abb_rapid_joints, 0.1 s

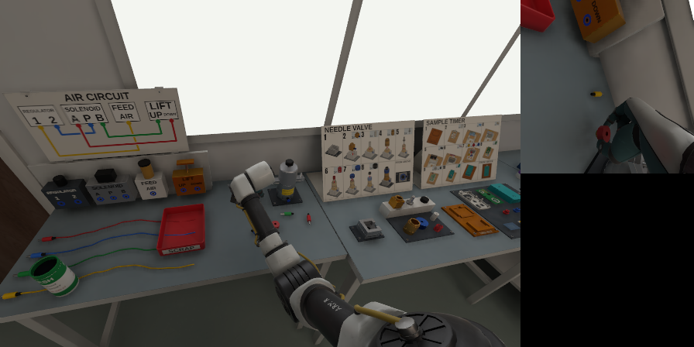R joints 34 12 78 -7 -69 -13, 611 -398 42, 1 -43 -90, 100 3 -1, 12, tips 15 28 124, 16 65 125, 6 45 63, -10 43 56, -22 42 51. Torso joints 312. Base. Head -33 35. Camera 96 -52 624, 65 -44 -62, -54 -84 3
MoveAbsJ [34.2,12.3,78.2,-7.2,-69.4,-13.1], vmax, fine, tool0;
g_MoveTo 12.0;
Set_thumb [15.4,28.1,123.8];
Set_index [16.2,65.1,125.1];
Set_middle [6.5,45.1,62.6];
Set_ring [-10.4,43.2,55.7];
Set_little [-22.0,41.9,50.8];
Set_torso [311.6];
Set_base [0.0,0.0,0.0];
Set_head [-32.9,35.1];

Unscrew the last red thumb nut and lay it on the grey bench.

MoveAbsJ [32.8,12.7,77.1,-5.4,-66.3,-14.0], vmax, fine, tool0;
g_MoveTo 0.0;
Set_thumb [17.3,46.5,118.1];
Set_index [18.0,47.4,119.8];
Set_middle [6.5,44.3,63.0];
Set_ring [-10.6,43.5,55.5];
Set_little [-21.6,41.9,50.8];
Set_base [0.1,0.1,0.0];
